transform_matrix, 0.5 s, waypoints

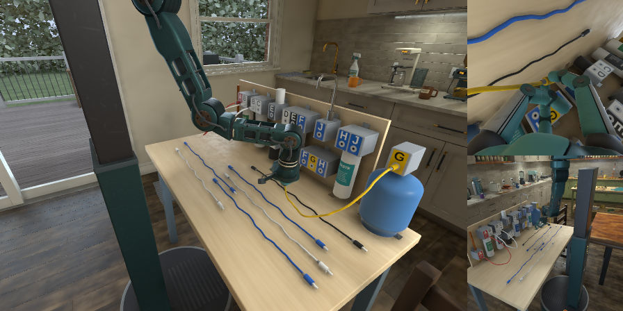R 414 -206 93, 45 52 -73, 47 56 69, 22, tips 0 29 107, 13 7 151, -12 7 151. Base. Camera -134 -735 579, 46 75 -46, 85 -53 0
matrix: -0.763 0.468 0.446 0.414 0.646 0.557 0.522 -0.206 -0.004 0.686 -0.727 0.093; gripper: 0.022; thumb: 0.000 0.029 0.107; index: 0.013 0.007 0.151; middle: -0.012 0.007 0.151
base: 0.000 0.000 0.000

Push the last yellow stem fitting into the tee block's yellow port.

matrix: -0.274 0.714 0.644 0.470 0.962 0.201 0.186 -0.221 0.003 0.670 -0.742 0.124; gripper: 0.007; index: -0.007 -0.004 0.138; middle: 0.005 -0.004 0.140
